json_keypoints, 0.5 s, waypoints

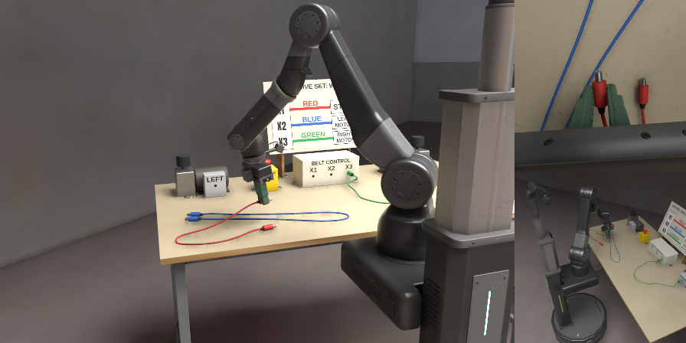R 437 263 74, 4 -19 -98, -97 -23 0, 15. Base. Camera -822 598 509, 94 -24 -26, -25 -97 -3
{"arm": {"points": [431.4, 285.6, 191.7, 453.9, 266.9, 74.0, 419.3, 258.8, 74.1]}, "base": [0.0, 0.0, 0.000]}

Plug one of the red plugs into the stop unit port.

{"arm": {"points": [506.4, 237.4, 195.3, 530.8, 227.3, 77.7, 516.4, 212.8, 77.8]}}
